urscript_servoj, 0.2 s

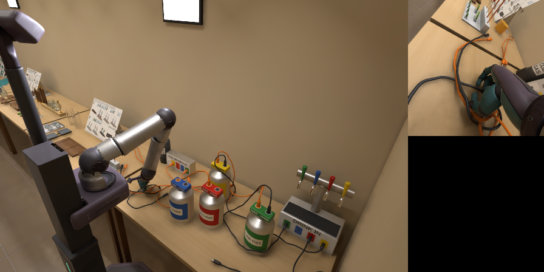R joints 14 73 18 118 -51 -25 -32, 360 138 793, 0 0 -100, 32 95 0, 9, tips 17 30 107, 18 64 108, 6 44 74, -10 40 66, -22 39 60. Torso joints 813. Base. Camera -298 -850 1809, 69 54 -49, 63 -78 1
servoj([0.2491, 1.2749, 0.3065, 2.0628, -0.8945, -0.4434, -0.5585])
rq_move(231)
set_thumb([0.017, 0.030, 0.107])
set_index([0.018, 0.064, 0.108])
set_middle([0.006, 0.044, 0.074])
set_ring([-0.010, 0.040, 0.066])
set_little([-0.022, 0.039, 0.060])
set_torso([0.813])
set_base([0.000, 0.000, 0.0000])

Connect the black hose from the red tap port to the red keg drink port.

servoj([0.2457, 1.2825, 0.3030, 2.0576, -0.8925, -0.4465, -0.5617])
rq_move(230)
set_thumb([0.017, 0.029, 0.107])
set_little([-0.021, 0.039, 0.060])
